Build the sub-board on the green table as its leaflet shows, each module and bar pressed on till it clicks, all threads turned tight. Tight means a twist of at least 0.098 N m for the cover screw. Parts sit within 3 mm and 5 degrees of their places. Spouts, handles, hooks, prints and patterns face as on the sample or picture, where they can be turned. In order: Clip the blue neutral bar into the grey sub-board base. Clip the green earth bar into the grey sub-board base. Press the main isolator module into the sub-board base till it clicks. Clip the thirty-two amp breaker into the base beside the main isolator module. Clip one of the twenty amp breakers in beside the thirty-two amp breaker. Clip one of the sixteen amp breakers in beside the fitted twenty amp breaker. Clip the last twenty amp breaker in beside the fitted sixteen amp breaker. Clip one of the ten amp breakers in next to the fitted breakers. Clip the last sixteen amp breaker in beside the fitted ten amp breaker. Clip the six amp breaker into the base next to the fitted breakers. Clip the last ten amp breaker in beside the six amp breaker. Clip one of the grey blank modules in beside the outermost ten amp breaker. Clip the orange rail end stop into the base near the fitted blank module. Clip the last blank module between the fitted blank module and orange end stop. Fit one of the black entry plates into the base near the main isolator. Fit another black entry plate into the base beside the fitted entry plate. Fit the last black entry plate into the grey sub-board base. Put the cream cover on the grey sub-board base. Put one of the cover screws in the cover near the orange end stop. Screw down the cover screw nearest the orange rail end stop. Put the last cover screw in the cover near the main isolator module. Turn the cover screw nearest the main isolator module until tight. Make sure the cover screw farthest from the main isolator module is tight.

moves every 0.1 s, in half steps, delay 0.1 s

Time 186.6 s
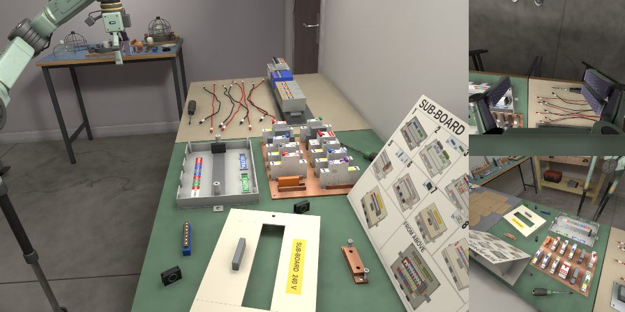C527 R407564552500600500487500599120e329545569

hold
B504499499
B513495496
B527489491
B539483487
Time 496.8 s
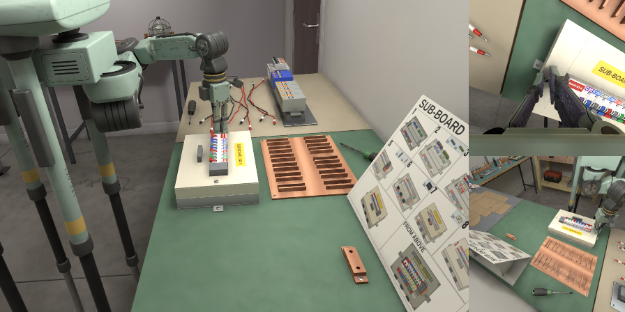C527 R483610508500600501525501403009e412564562

R500502494497572500500e500492497
R499502496500546500500
R500502497500522500500
R499502498
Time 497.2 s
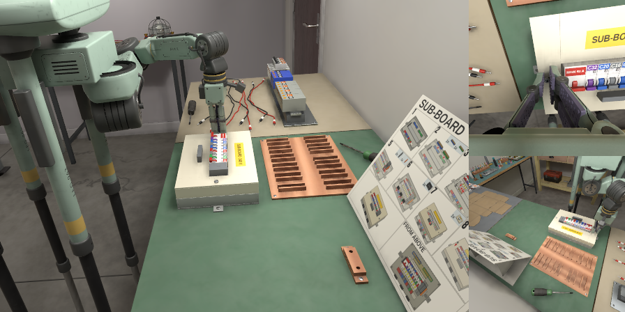C527 R483610508500600501488501401009e412564562

hold
hold
R499502498498500501510
R499502498498500501507
hold
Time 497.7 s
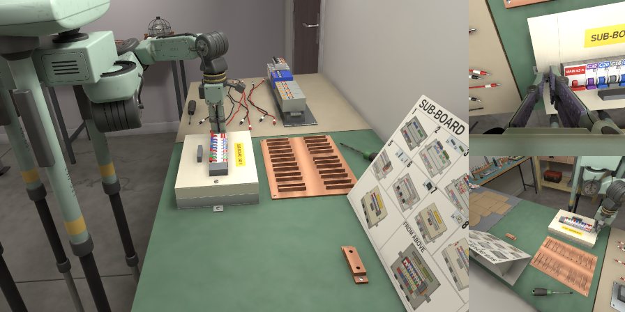C527 R483610508500600500488500401011e412564562

hold
R501500502500490500500
R501498502500474500500
R501498504500448500500e486470493
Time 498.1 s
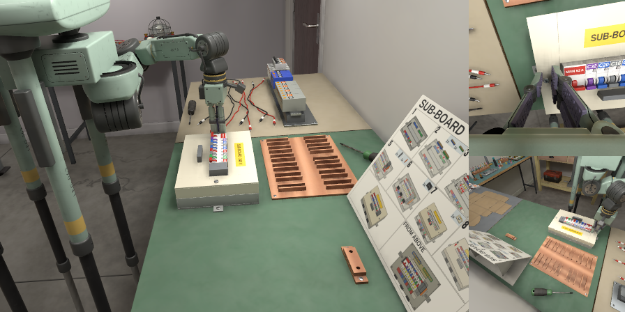C527 R483610508500600500493500400016e412563562

R500498506500418500500
R498498507502396499500e477450486
R497500505502390499500e476450484
R495500504500384500500e474444480
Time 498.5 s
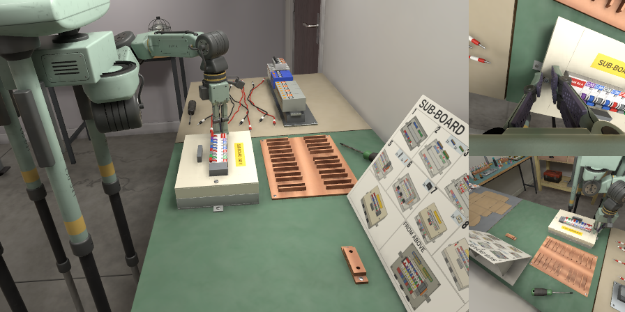C527 R483610509500600501551500414016e408554559

R495500504500384500500
R495500504500382500500e485476489
R494500502500386500500
R493500501500386500500e490498498
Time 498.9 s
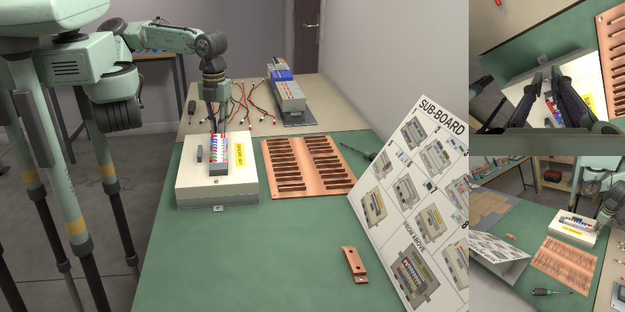C527 R482610509500600500598500481016e404547556

R493500498500386500500e496506501
R495500497500382500500e496504501
R495500497500386500500e497504500
R496500495500384500500e497496497
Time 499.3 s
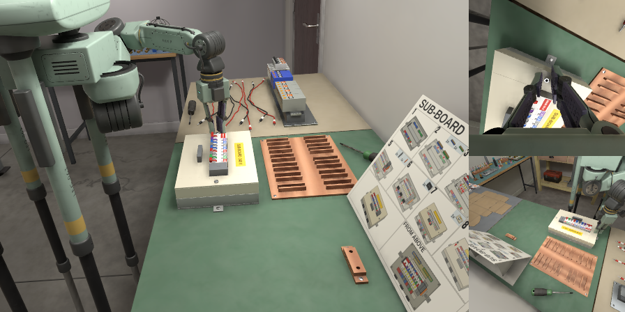C527 R481610509500600500580500560016e403547556

R498500494500384500500e500500500
R498500494500384500500e503500500
R498500494500386500500e502498499
R500500494498384501500e506500500
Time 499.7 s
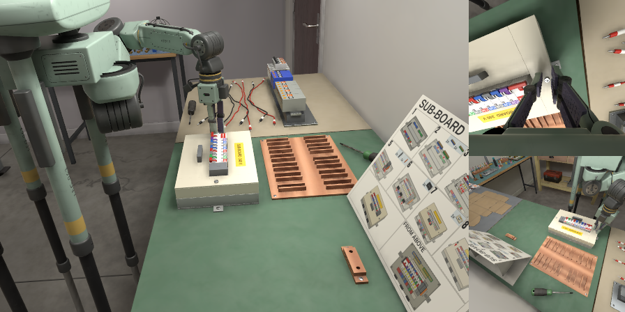C527 R480610508500600500510500599016e403547556

R502500493498382501500e508506503
R503500495500390500500e508506503
R502500496500402500500e506492495
R503500497500424500500e507502502
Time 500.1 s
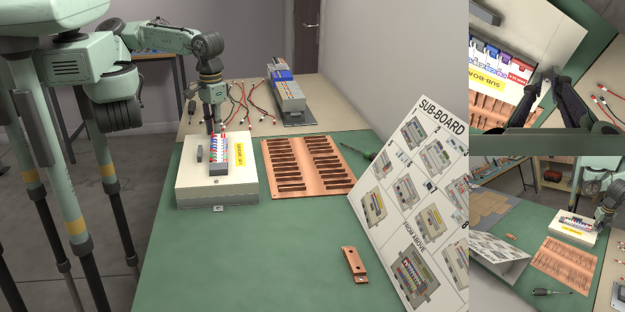C527 R480610507500600500436500577016e404547556

R502500499500448500500e508510503
R502500499500472500484
R500500500500488500500
hold
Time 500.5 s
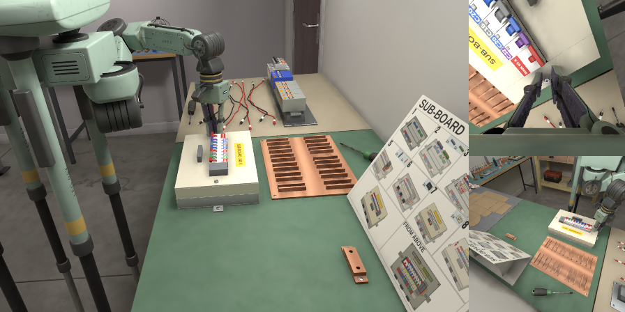C527 R481610506500600500414500551012e405547556

hold
hold
hold
hold
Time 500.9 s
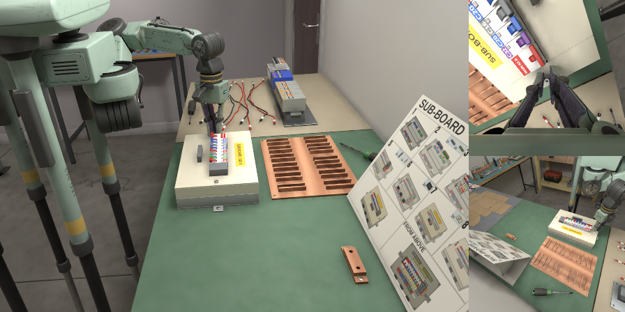C527 R480610507500600500414500551010e405547556

hold
R500500500500510500500
R500500500500526500500
R498500501500552500500
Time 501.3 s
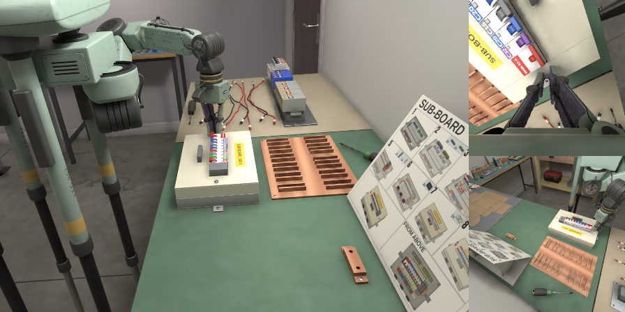C527 R480610507500600500417500555009e405549557

R498500504500582500500
R498500504500602500500e512552516
R500500506500614500500
R500500506500614500500
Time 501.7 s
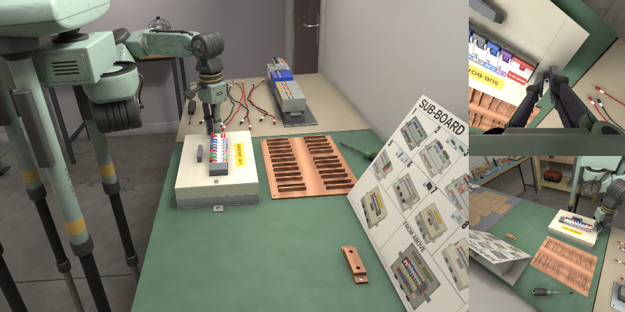C527 R480610507500600500462500593009e407559560

R501500507499618498500e504530505
R502500506499616498500e500510500
R504500505500614500500e499490498
R505500503500614500500e504502502
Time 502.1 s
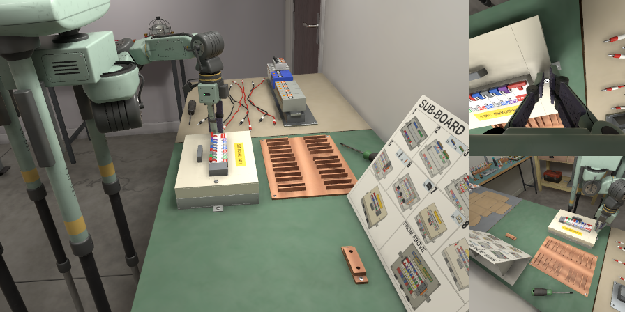C527 R480610509500600500544500590009e408564561

R505500503500618500500e500494500
R507500502499616498500e504508502
R507500502499616498500e500498500
R507500499499616498500e507508502
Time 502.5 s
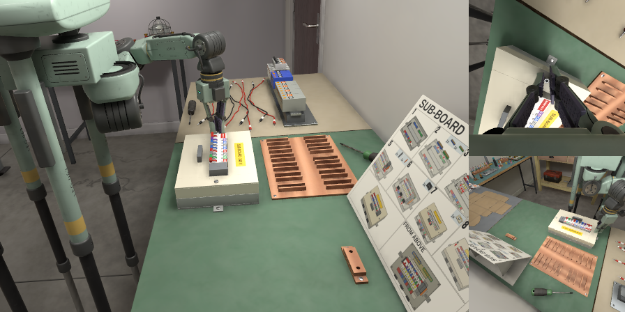C527 R481610510500600500596500527009e409564561

R507500499500614500500e504496502
R507500496500616500500e513504502
R507500496499616498500e507496499
R506500495497616500500e507504502
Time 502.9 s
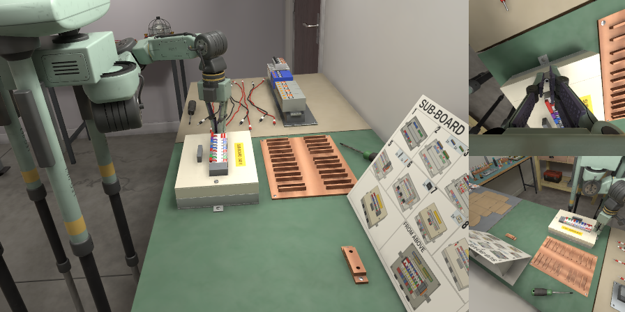C527 R482610509500600501585501448009e410564561

R505500493499618498500e504496499
R503500495499608498500e508508501
R502500493499598498500e506504500
R502500496500576500500e499488498
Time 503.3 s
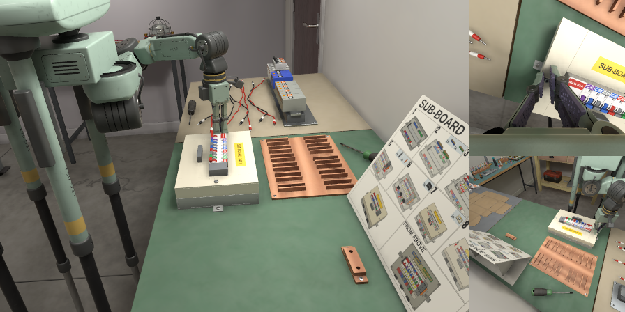C527 R483610508500600500520500402009e412565562

R500500497500550500500
R500500497500528500500
hold
hold
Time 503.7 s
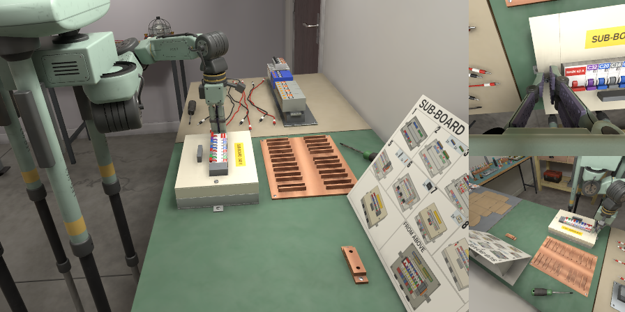C527 R483610508500600501488501401009e412564562

R500500500500500500510
R500500500498500501507
hold
hold
